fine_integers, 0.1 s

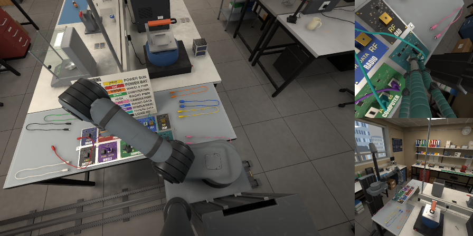R 291 226 935, 4 -55 -83, 1 -83 55, 21. Base. Camera 3 158 1706, 46 -8 -89, -17 -98 0
29060,22627,93549,25548,240,542,2116,0,0,0

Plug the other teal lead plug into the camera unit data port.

29066,22676,93117,25567,258,554,1161,-4,16,0
